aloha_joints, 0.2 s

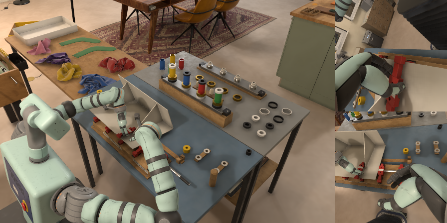R joints 70 78 -14 123 144 -104 136, 397 -154 279, -27 76 -59, 83 -12 -54, 36, tips 12 15 105, 18 64 106, 4 64 105. L joints 70 45 -36 93 135 -110 -30, 504 98 78, 17 -4 -99, 48 87 5, 24, tips 19 -21 104, 18 -57 105, 3 -59 105. Torso joints 192. Base. Camera -61 -820 1089, 53 56 -64, 73 -69 0
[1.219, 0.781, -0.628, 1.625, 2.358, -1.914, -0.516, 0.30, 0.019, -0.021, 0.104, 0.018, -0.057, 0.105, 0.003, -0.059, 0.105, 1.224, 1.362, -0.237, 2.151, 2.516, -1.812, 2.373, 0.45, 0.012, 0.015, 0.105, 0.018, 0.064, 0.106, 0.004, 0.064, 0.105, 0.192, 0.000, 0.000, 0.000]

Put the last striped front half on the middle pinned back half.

[1.227, 0.798, -0.622, 1.641, 2.357, -1.907, -0.499, 0.12, 0.018, -0.031, 0.101, 0.017, -0.052, 0.104, 0.004, -0.056, 0.104, 1.224, 1.361, -0.237, 2.151, 2.515, -1.812, 2.373, 0.45, 0.012, 0.015, 0.105, 0.018, 0.064, 0.106, 0.004, 0.063, 0.105, 0.192, 0.000, 0.000, 0.000]
